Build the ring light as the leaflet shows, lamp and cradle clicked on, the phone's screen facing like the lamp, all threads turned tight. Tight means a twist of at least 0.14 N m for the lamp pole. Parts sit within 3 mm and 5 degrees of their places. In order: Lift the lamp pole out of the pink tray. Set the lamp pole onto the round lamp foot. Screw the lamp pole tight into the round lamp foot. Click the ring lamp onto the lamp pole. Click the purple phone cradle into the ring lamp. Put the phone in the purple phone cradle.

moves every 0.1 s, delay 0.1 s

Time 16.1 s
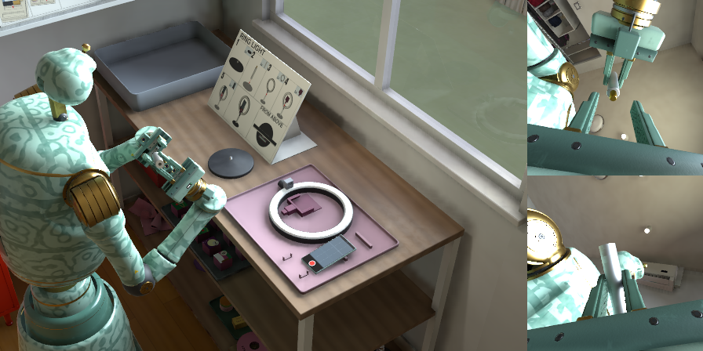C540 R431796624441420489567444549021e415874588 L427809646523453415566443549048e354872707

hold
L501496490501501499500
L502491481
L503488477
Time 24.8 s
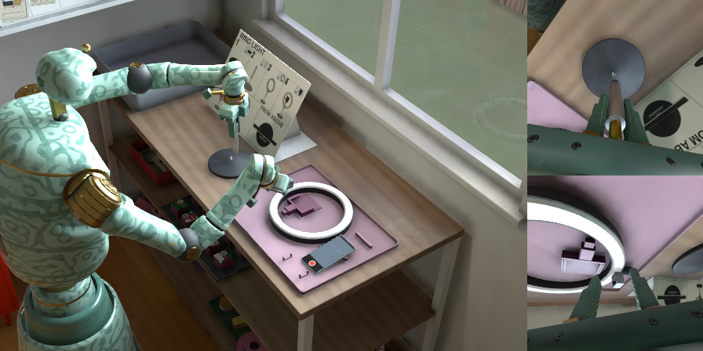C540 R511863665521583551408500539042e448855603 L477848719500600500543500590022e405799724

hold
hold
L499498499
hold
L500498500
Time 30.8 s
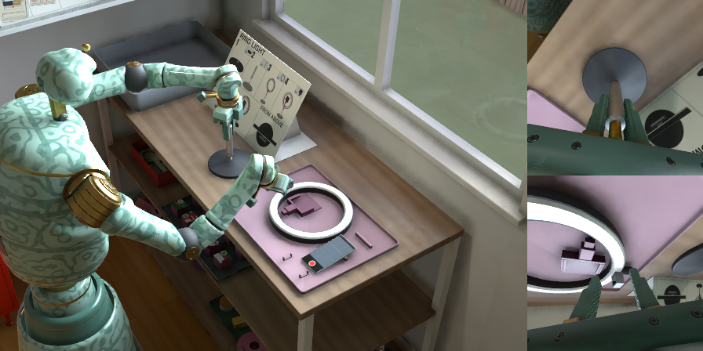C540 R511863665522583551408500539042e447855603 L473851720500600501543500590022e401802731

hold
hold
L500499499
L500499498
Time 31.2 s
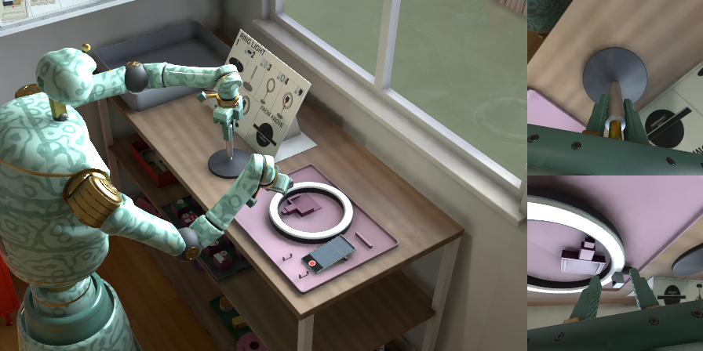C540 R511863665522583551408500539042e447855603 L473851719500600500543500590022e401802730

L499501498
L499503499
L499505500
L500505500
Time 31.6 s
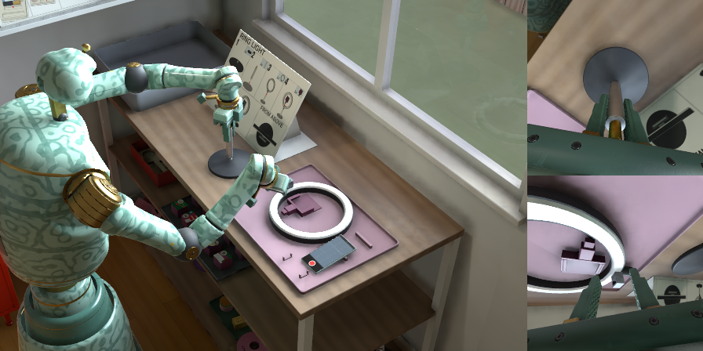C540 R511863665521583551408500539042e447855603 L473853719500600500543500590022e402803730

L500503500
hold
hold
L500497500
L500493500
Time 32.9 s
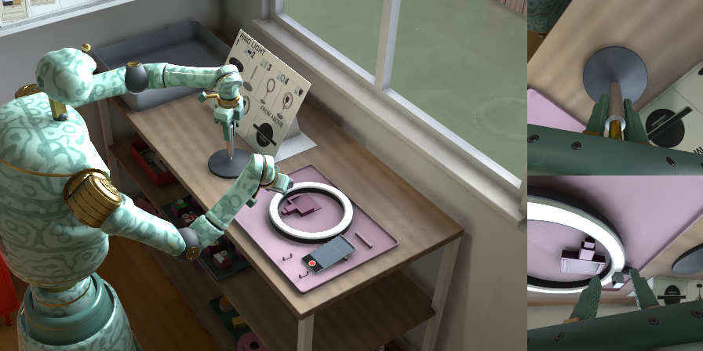C540 R511863665522583551408500539042e447855603 L473851719500600500543500590022e402802730

L499505500
L499505500
L499503500
L499501500
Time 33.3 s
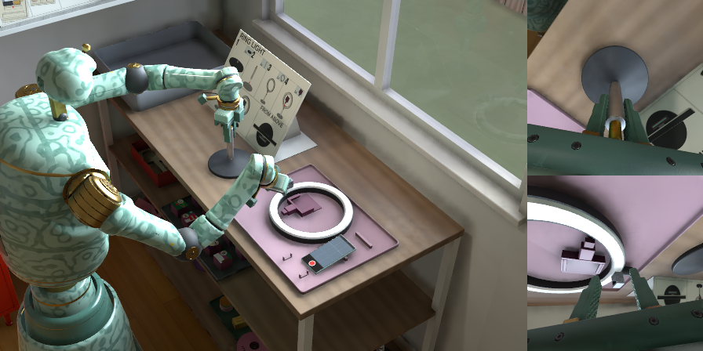C540 R511863665521583551408500539042e447855603 L474854719500600500543500590022e402803730

hold
hold
L499501500500508500500
L499504500500519500500
L499503500501534501500
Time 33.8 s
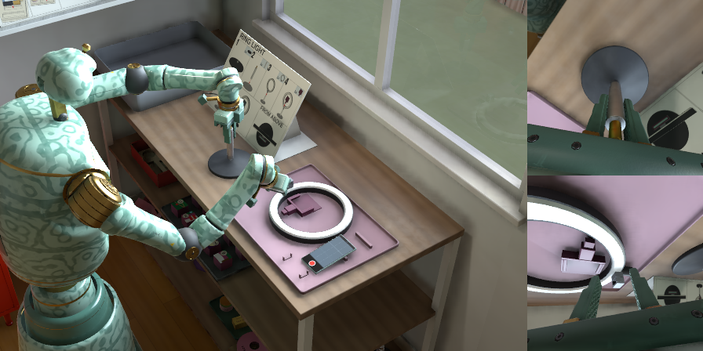C540 R511863665521583551408500539042e447855603 L473855719501600500551500586022e402804730

L499500500501546501500
L499500499501552500500
L499500500501552501500
L499500500501553501500
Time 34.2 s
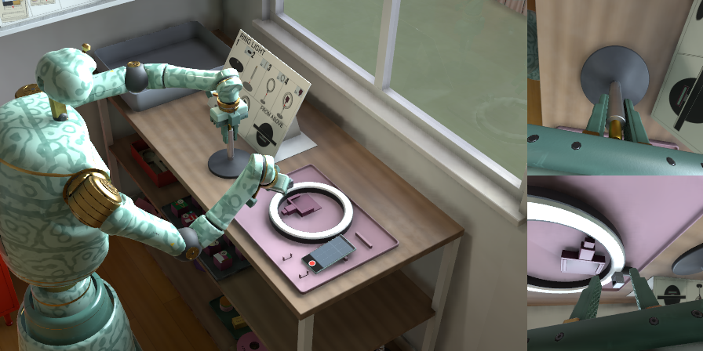C540 R511863665521583551408500539042e447855603 L473855719500600500591500542022e401802730

L499499500501552501500
L499499500501552501500
L500499500501553501500
L500499500501552501500
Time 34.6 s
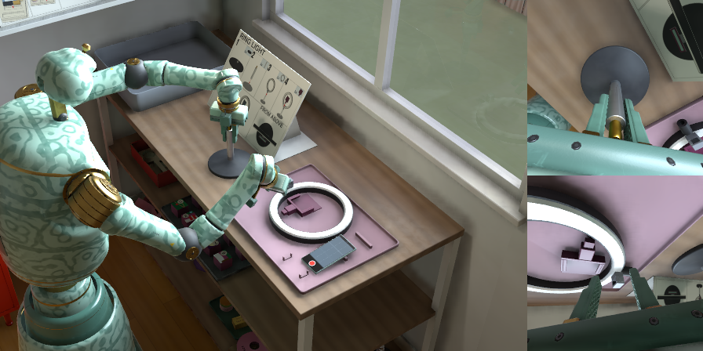C540 R511863665521583551408500539042e447855603 L473855719500600500593500463022e402799730

L500499500501552501500
L500499500501552501500
L500499500501552501500
L500499500501553501500e501498498
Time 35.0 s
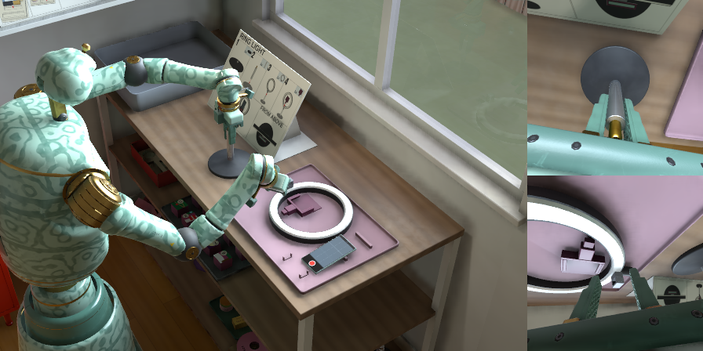C540 R510863665522583551408500539042e447855603 L473855719500600499528499404022e402796730

L500499500501553501500
L500499499501553501500
L500499499502553501500
L500499499502553501500
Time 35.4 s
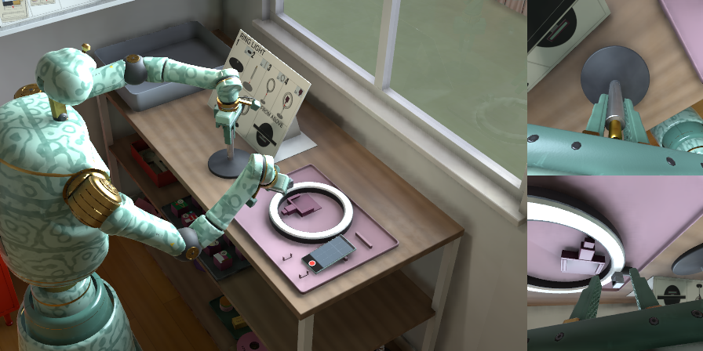C540 R510863665522583551408500539042e447855603 L473855720500600499458500409022e402795730

L500499499501553501500
L500499499501552500500
L500499499501553500500
L500499499501552501500
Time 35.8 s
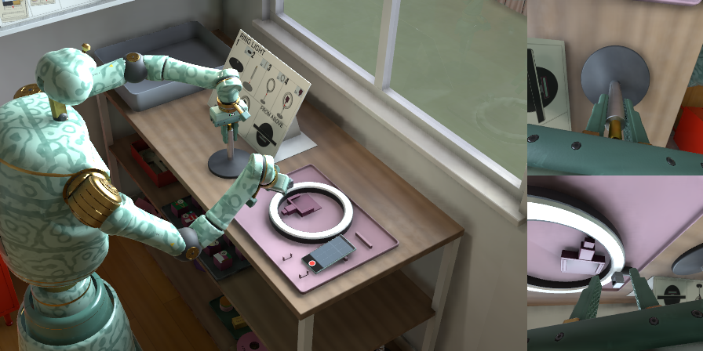C540 R511863665522583551408500539042e447855603 L473855720500600499403500477022e402793730

L500499499501549501500
L500499499501530500500
L499499499501510500500
hold
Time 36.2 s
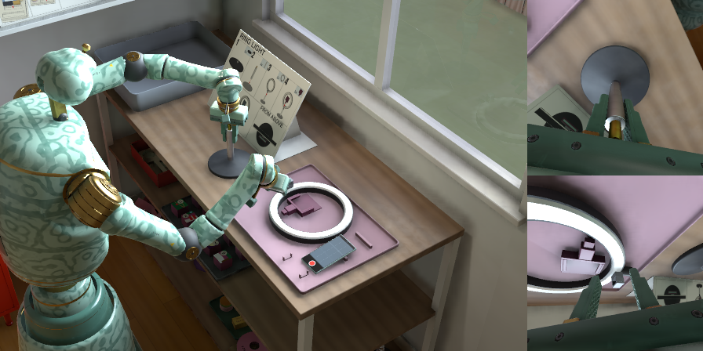C540 R511863665522583551408500539042e447855603 L473855720500600499405500532022e402792729

hold
L500498499501500500515
hold
hold
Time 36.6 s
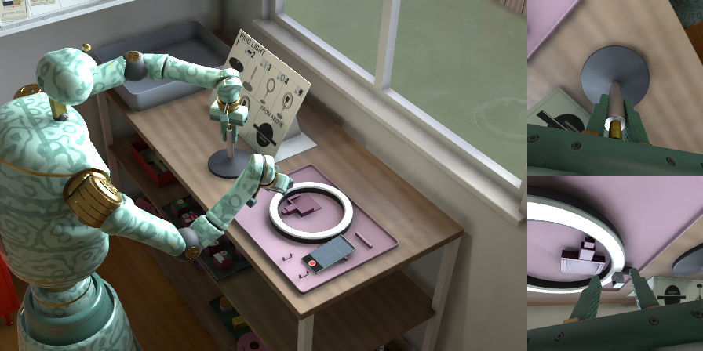C540 R511863665521583551408500539042e447855603 L473855720500600499406500534027e402792729

L499500500
L499500500501495500500
L499499500501487500500
L500499500500475500500
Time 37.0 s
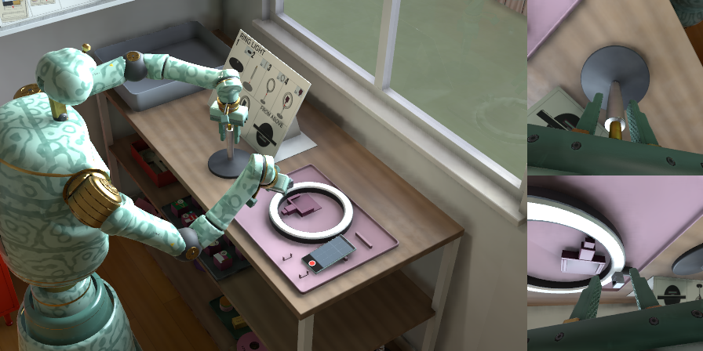C540 R511863665522583551408500539042e447855603 L473855719500600501405500531037e402792729

L500499500500460499500
L499500499500451499500
L499500499500450499500e499507502
L499499500500449499500
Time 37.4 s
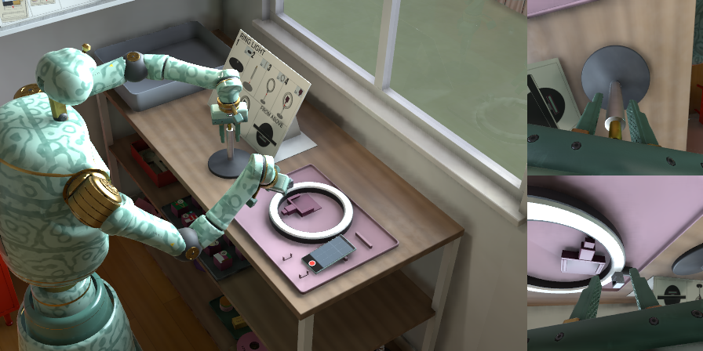C540 R511863665521583551408500539042e447855603 L473855719500600501403500476037e402792729

L499500500500449499500
L500500500500449499500
L500499500500448499500
L499499500500449499500
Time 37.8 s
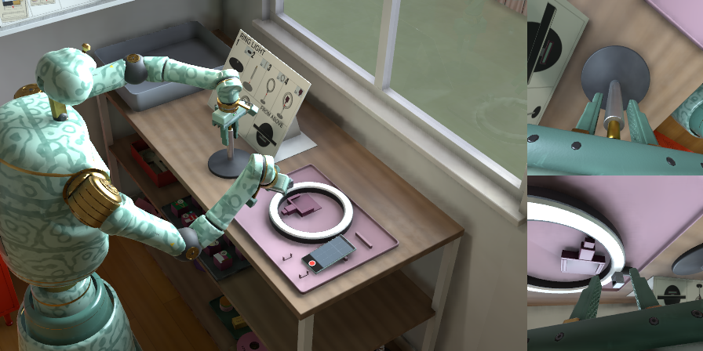C540 R511863665521583551408500539042e447855603 L474855719500600501448501414037e402795730

L499500500500449499500
L500500499500448499500
L500499500500449500500
L499499499500449500500
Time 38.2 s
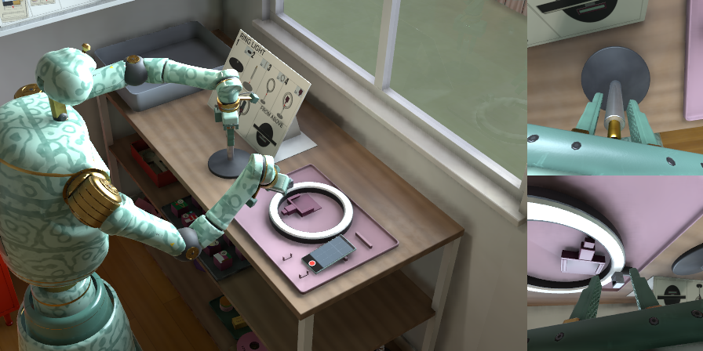C540 R511863665521583551408500539042e447855603 L474855719501600501525501403037e402796730

L499500500500448499500
L499500500500449499500
L499499500500449499500
L500499499500448499500e500508500
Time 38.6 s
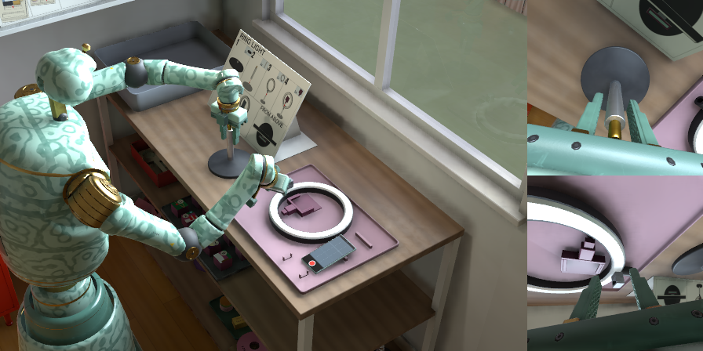C540 R511863665521583551408500539042e447855603 L473855720500600500586500449037e402798730

L499500499500449500500
L499500499500449500500
L500499500500449499500
L500499500500449499500
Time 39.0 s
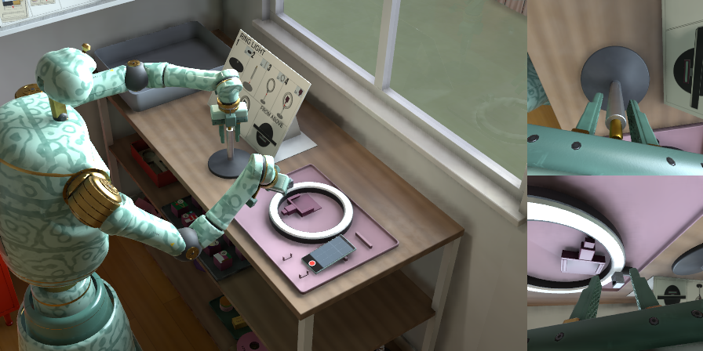C540 R511863665521583551408500539042e447855603 L473855719500600500596500526037e402801730

L499499500500448500500
L499500499500449500500
L499500499500449499500
L500499500500461499500
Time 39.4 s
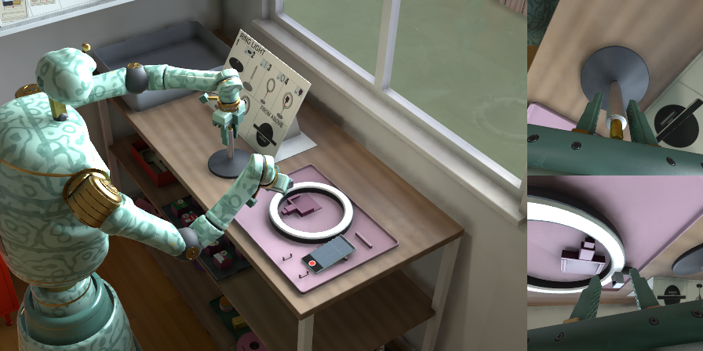C540 R511863665521583551408500539042e447855603 L473855719500600500549500587037e402803730

L499499500500481500500
hold
hold
L500500500500501500464
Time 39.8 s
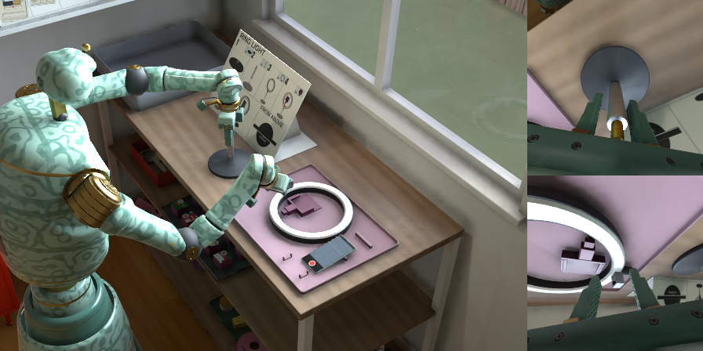C540 R511863665521583551408500539042e447855603 L473855719500600500514500599037e402804730

hold
hold
hold
L499500499501504500500
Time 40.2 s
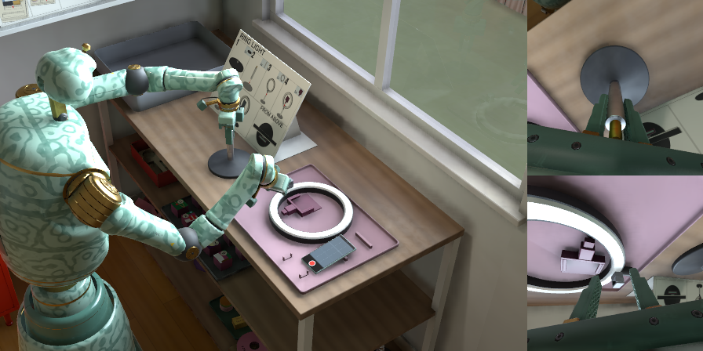C540 R511863665521583551408500539042e447855603 L474855720500600500515500599022e402804730

L499501499501512500500
L499502499501525500500
L499502499501540500500
L499502499501549501500
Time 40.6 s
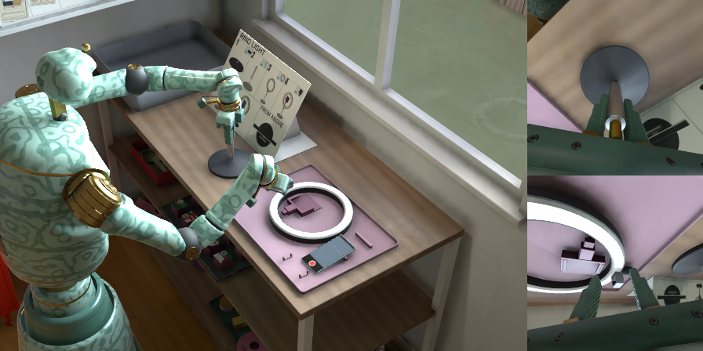C540 R511863665522583551408500539042e447855603 L473855720500600500542500591022e402803730

L499502499501552501500
L499502499501552501500
L499501499501552501500e500498500
L499501500501552501500
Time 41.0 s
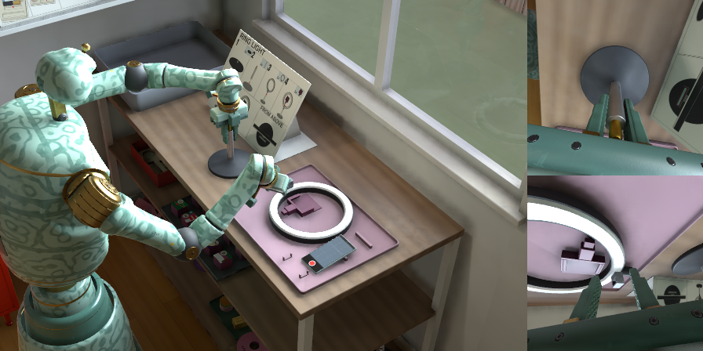C540 R510863665522583551408500539042e447855603 L473855719500600500590500544022e402801730

L499501500501552501500
L500501500501552501500
L500501500501553501500
L500501500501552501500
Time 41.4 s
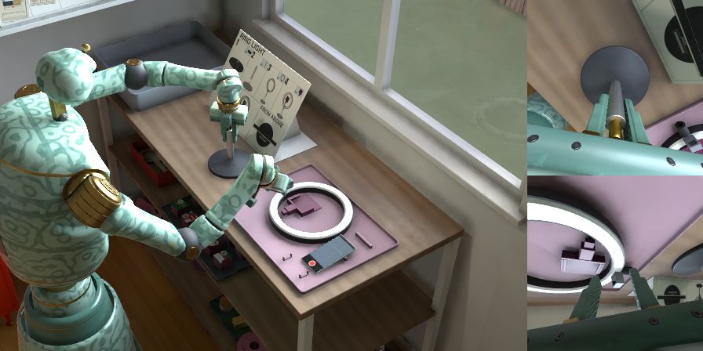C540 R510862665522583551408500539042e447855603 L473855719500600500590500457022e402799730

L500501500501552501500
L500501500501552501500
L500501500501552501500
L500501500501551501500
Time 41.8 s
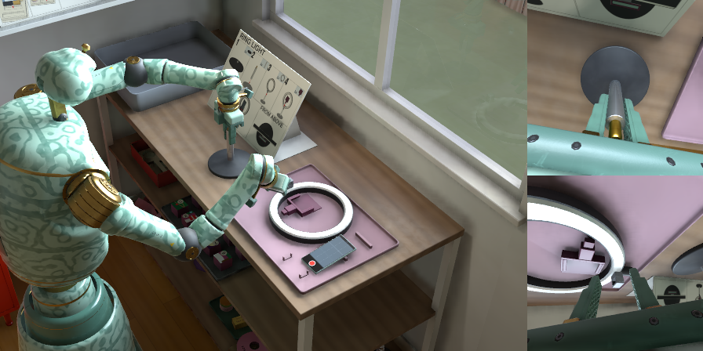C540 R510863665522583551408500539042e447855603 L473855719500600499532499405022e402796730

L500501500501551501500
L500501499501552501500
L500501499502552501500
L500501499502552501500
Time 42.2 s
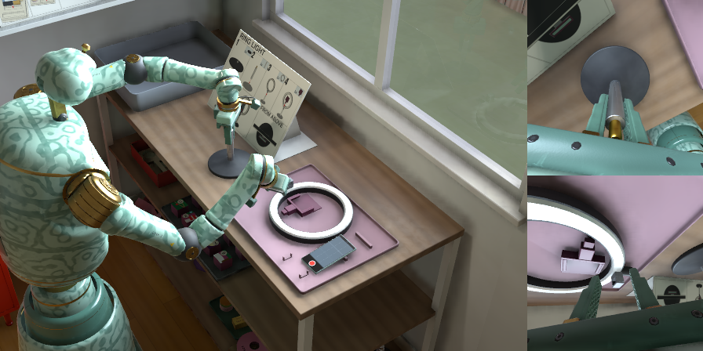C540 R510863665522583551408500539042e447855603 L473855720501600499465500406022e402795730

L500501499501552501500
L500501499501551501500
L500501499501551501500
L500501499501552501500
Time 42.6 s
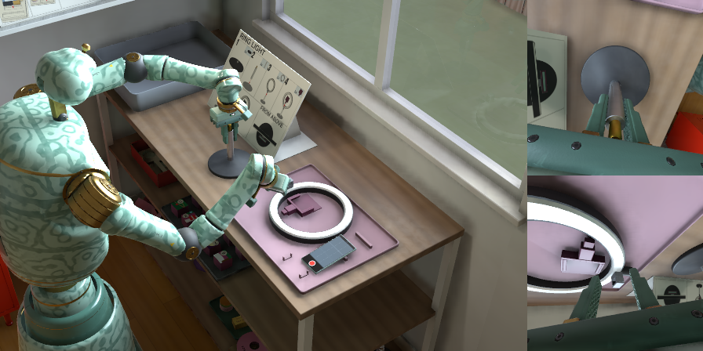C540 R510863665522583551408500539042e447855603 L473855720500600499409500459022e402793730

L500500499501552500500
L500500499501539500500
L500500499502519500500
hold
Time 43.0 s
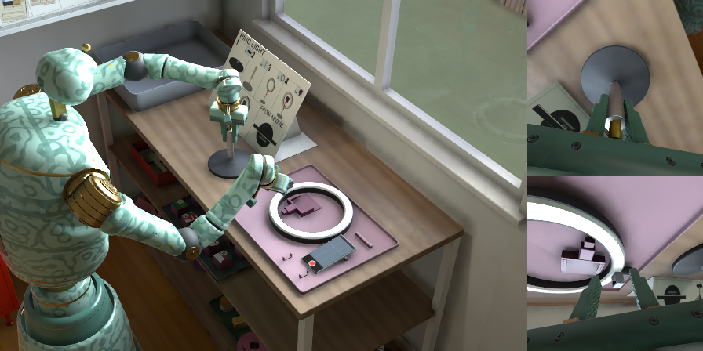C540 R511863665522583551408500539042e447855603 L473855720500600499405501532022e402792729

hold
L500500499501500500515
hold
hold
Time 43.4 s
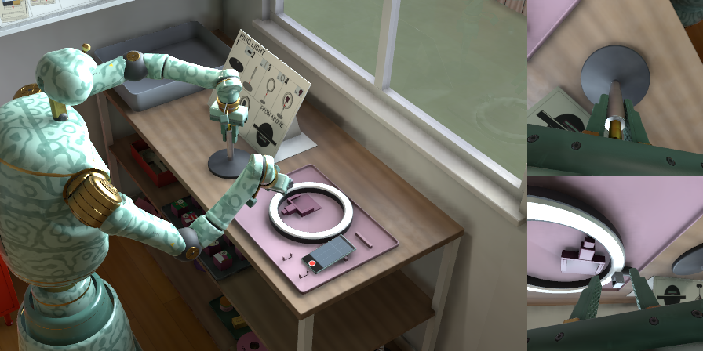C540 R511863665522583551408500539042e447855603 L473856720500600500406500534024e402792729

hold
L499499500500498500500
L499499500500491500500
L499498500500482500500e500504501
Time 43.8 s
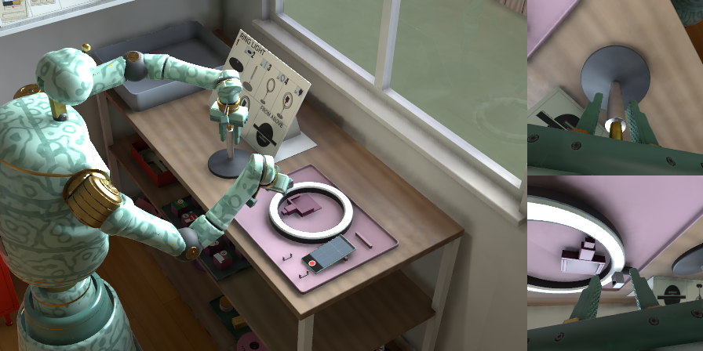C540 R511863665522583551408500539042e447855603 L473856719500600500406500533037e402792729

L500498500500468499500
L500499500500455499500
L499500499500450499500
L499500499500449499500
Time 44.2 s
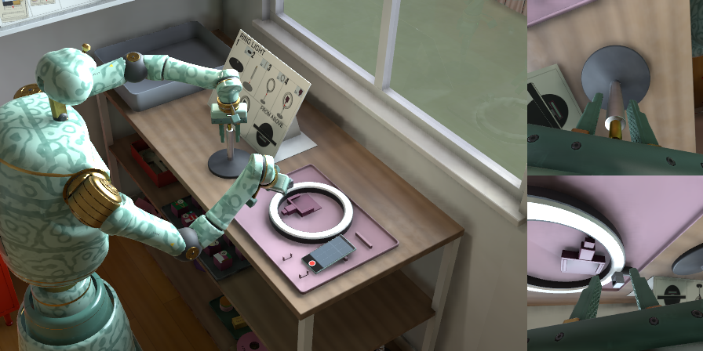C540 R511863665522583551408500539042e447855603 L474855719500600500401500486037e402793730

L499500500500448500500
L500499500500448500500
L500499500500448499500
L499500500500449499500
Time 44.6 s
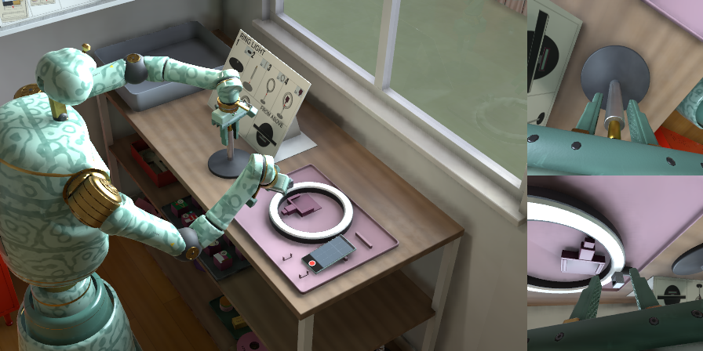C540 R511863665521583551408500539042e447855603 L474855719500600500440500420037e402794729

L499500500500449499500
L499499499500448499500
L500499499500449499500
L500499500500449500500
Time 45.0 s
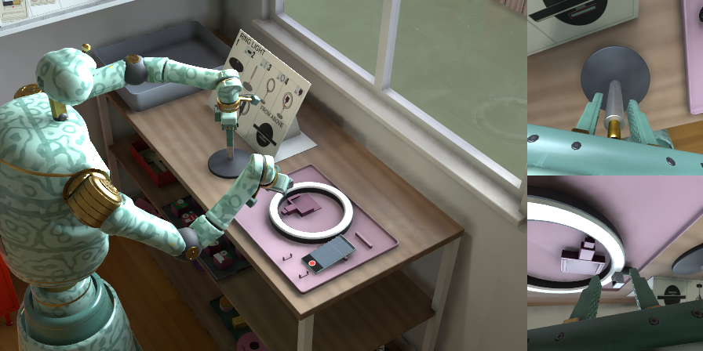C540 R511863665521583551408500539042e447855603 L473855719500600500525500403037e402796730

L499500500500449500500e500508500
L499500499501449499500
L499500500501449499500
L500499500500449499500
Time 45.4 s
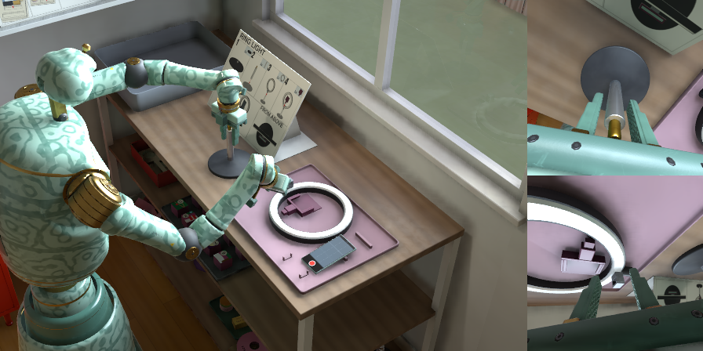C540 R511863665521583551408500539042e447855603 L473855719500600501586500450037e402799730

L500499499500449499500
L499499499500448500500
L499500500500449500500
L499500500500449499500
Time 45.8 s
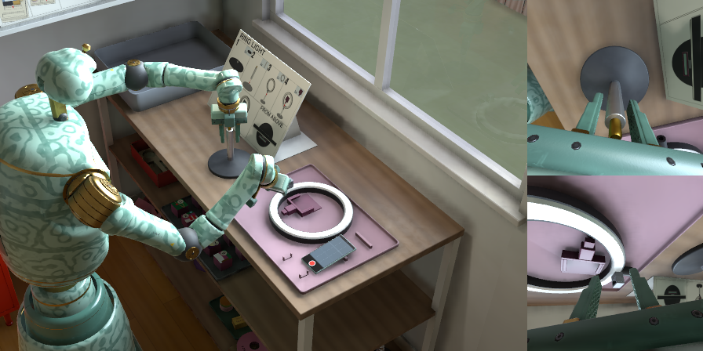C540 R511863665522583551408500539042e447855603 L473855719500600501597500526037e402801730

L500500499500448499500
L499499500500448499500
L499499500500449499500
L499500500500452499500
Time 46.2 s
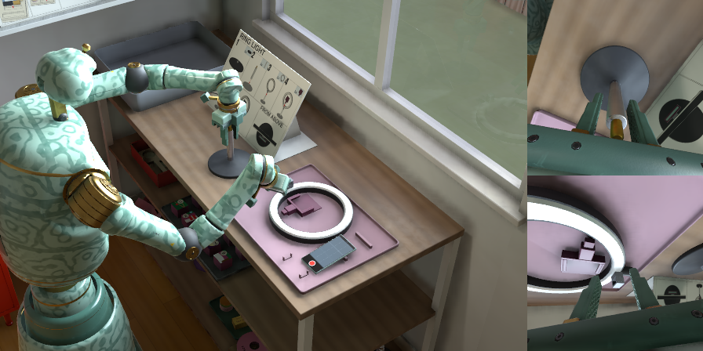C540 R511863665521583551408500539042e447855603 L473855719500600501548499587037e402803730

L500500499500471500500
hold
hold
L499499500500500500464
